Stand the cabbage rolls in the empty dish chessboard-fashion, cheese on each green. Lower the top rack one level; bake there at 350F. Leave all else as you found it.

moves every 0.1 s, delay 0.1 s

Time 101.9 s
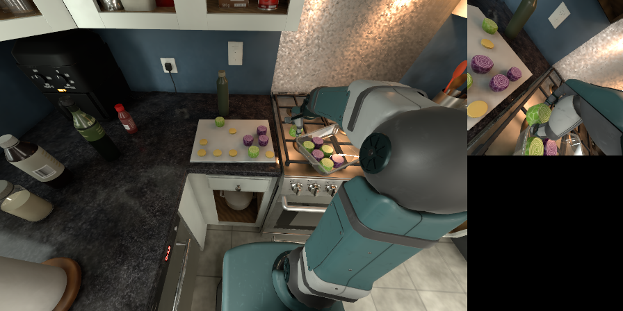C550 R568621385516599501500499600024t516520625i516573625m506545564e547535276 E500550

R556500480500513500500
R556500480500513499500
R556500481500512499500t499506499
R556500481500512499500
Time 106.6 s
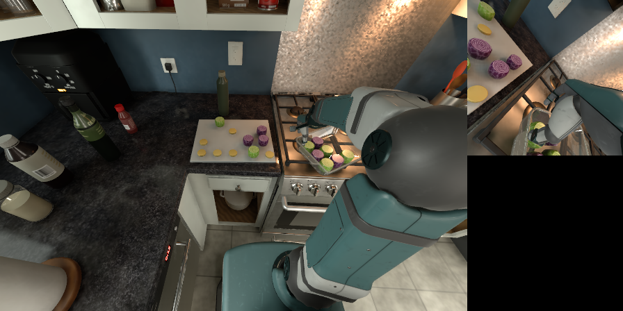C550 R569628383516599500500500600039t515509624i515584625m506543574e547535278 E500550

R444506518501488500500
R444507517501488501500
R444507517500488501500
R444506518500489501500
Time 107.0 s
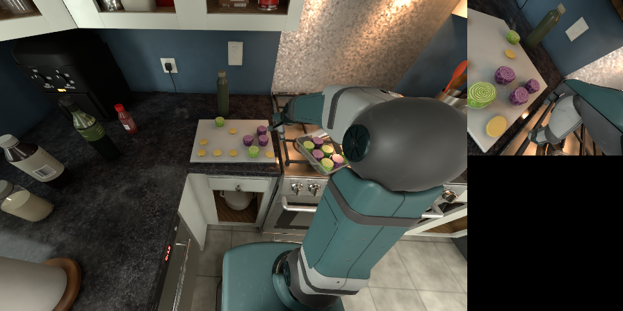C550 R546631390516599503482500598039t515509624i515584625m506543574e544536283 E500550

R445508517500489501500
R448511516500490500500
R460521512500493500500
R474529507501496501500
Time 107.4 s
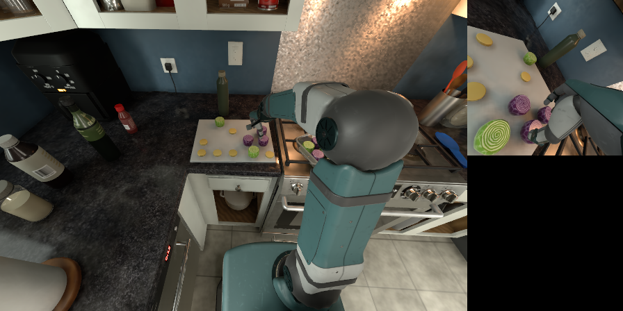C550 R522635398515599505465501594039t515509624i515584625m506543574e539540295 E500550

R487521503501498501500
hold
hold
hold
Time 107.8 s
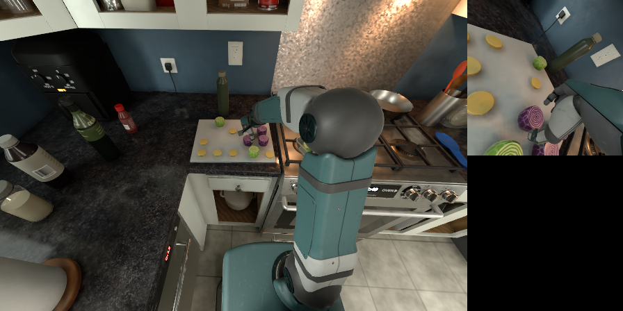C550 R518642399515599506463500593039t515509624i515584625m506543574e537542298 E500550

hold
R499507500
R499514499
R499516499
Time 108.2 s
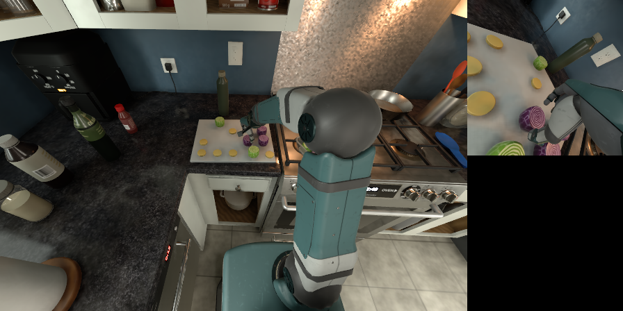C550 R517644399515599506463500593039t515509624i515584625m506543574e537542299 E500550

R500513500
R500508500
hold
hold
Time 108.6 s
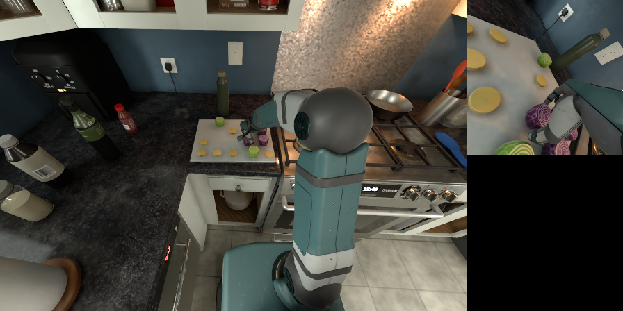C550 R517649399515599506463500593039t515509624i515584625m506543574e537543301 E500550

Rt501506500i500495500
hold
Ri500495500
Rt500504500i500495500
Ri500495500
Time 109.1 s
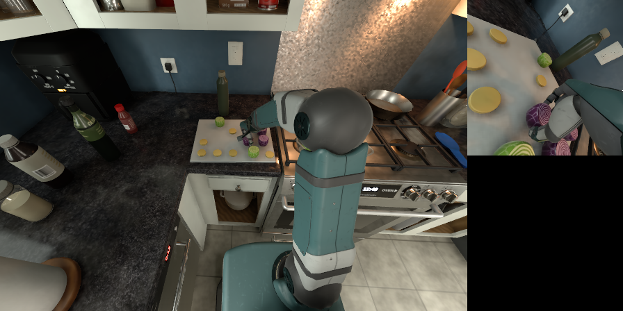C550 R517649399515599506462500593031t516515624i515579625m506543574e537543301 E500550

Rt500499500i499500500
Rt500503500i500497500
Rt500506499i501494499m500500497
hold
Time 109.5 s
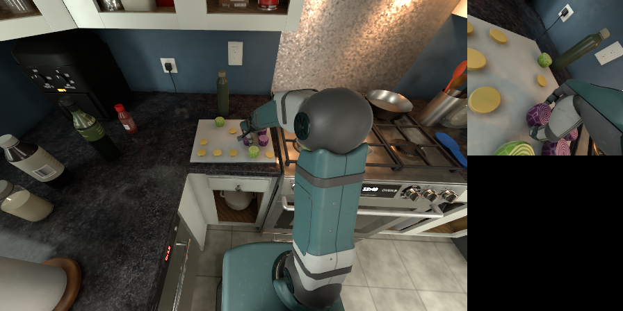C550 R517649399515599506462500593029t515516624i515577625m506543573e537543301 E500550

Rt500507499i501493499m500500497
Rm500500497
Rm500500497
Rt500507500m500500497
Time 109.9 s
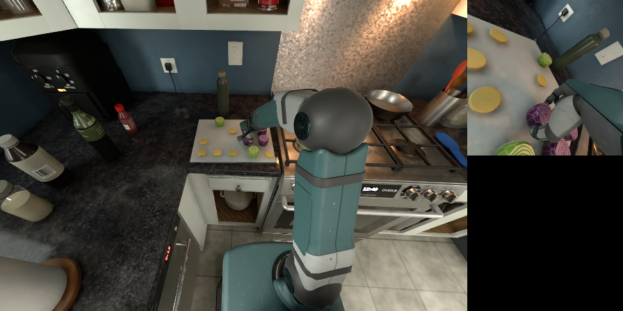C550 R517649399515599506462500593028t515517624i516575625m506543569e537543301 E500550

R500497500
R500482500i500494499m500500497
R501465500
R502453499
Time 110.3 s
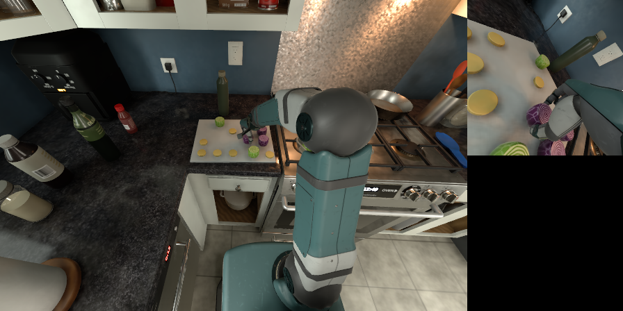C550 R517643399515599506462500593027t515518625i515575625m506544566e537543299 E500550

R505449499
R517455496500503500500m500501499
R532465493500506500500t501506499i501493500
R544480491499509500500
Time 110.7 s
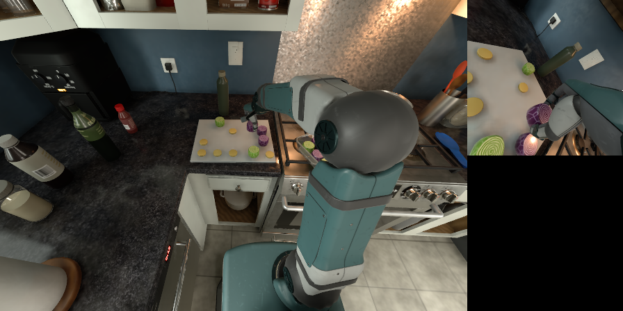C550 R522624398515599506465500594026t515518625i515574625m506544565e539538290 E500550

R551493490499511500500
R554500490500511500500
R555501489500511499500
R556500489500511499500
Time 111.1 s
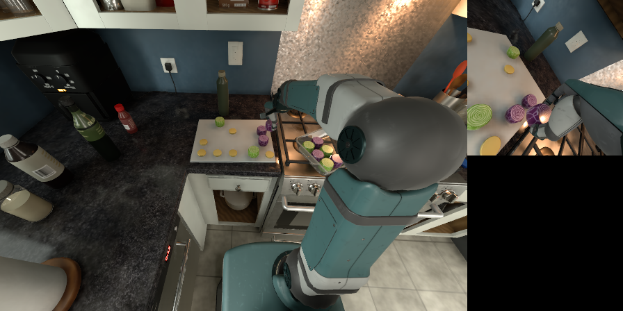C550 R543621394515599503480500598025t516519624i516574626m506544564e543536283 E500550

R556500489500512500500
R556500489500512500500
R556501489500512499500t499508499i500493499
R557501489500512499500
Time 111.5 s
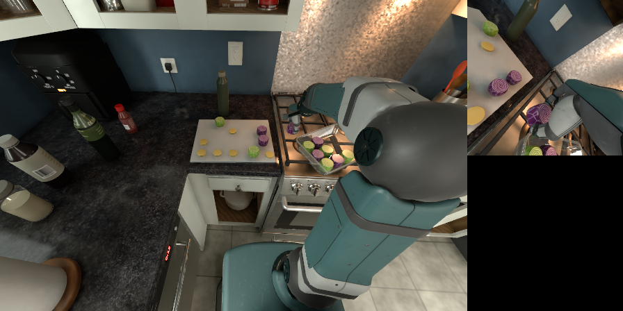C550 R566621389515599500498500600025t516519624i516573626m506544564e547535279 E500550

R557501489500512499500
R557501488500512500500
R556501488500512500500
R556500488500511499500
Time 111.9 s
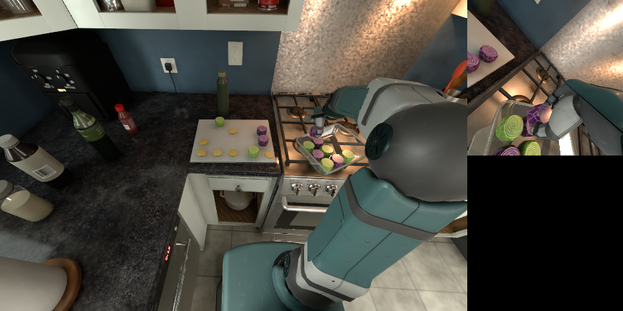C550 R588621384515599498516500599024t515520624i515573626m506544564e550535279 E500550

R555502488500511499500
R546510490500509500500
R534516493500506500500
R519513496500503499500
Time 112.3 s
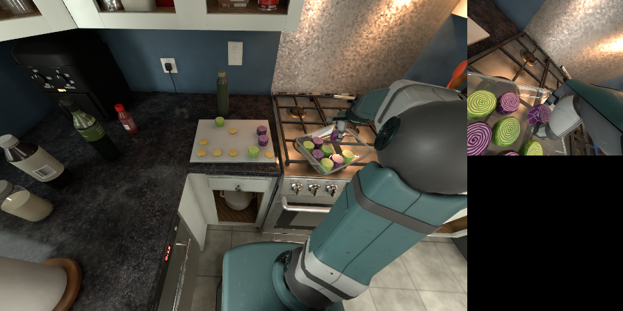C550 R610625380515599495531500595024t515520624i515573626m506544564e556537283 E500550

hold
hold
hold
hold
R500512499
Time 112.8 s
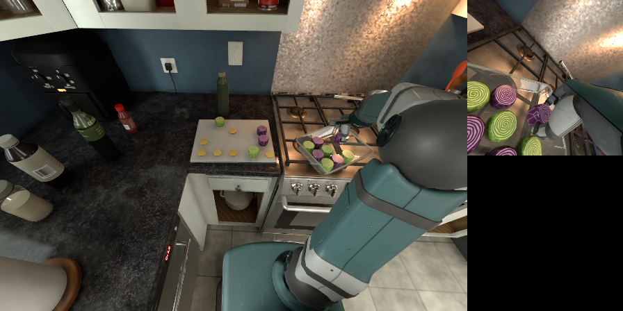C550 R611626379515599495532500595024t515520624i515573626m506544564e557537284 E500550

R500523499
R501525501
R500521501
R500516500
